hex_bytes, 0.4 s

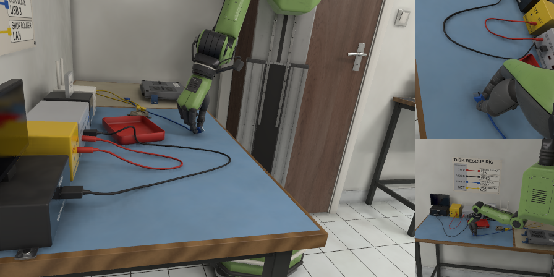R -6 246 801, 10 94 32, -52 32 -79, 0, tips 17 38 124, 17 57 125, 7 45 63, -11 43 56. Base. Camera 268, 3 33 95, 100 -10 0

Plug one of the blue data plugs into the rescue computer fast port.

800800800800800800F137F27618177F289280E80080080D8007F980D800800800
